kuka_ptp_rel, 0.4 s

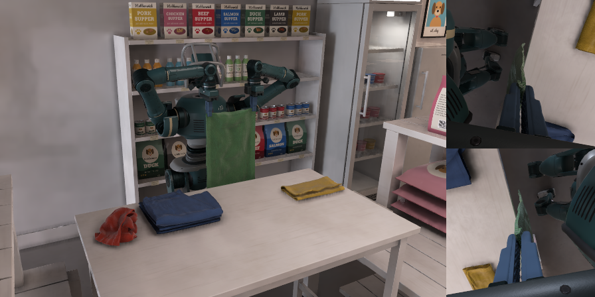R joints 145 29 -92 112 -36 94 -5, 251 -63 1266, 0 1 -100, -100 0 0, 4. L joints 146 50 -93 120 -39 105 -14, 255 178 1268, 1 0 -100, 100 1 1, 4. Torso joints 432. Base. Camera 1919 -830 1723, -84 43 -33, 45 89 1

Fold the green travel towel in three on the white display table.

R: PTP_REL {A1 -1.51, A2 -0.64, A3 -1.09, A4 -1.98, A5 -3.26, A6 0.44, A7 -1.86}
R: GRIP(0.0)
L: PTP_REL {A1 -2.05, A2 -0.29, A3 -0.46, A4 -1.92, A5 -3.76, A6 -0.23, A7 -2.21}
L: GRIP(0.0)
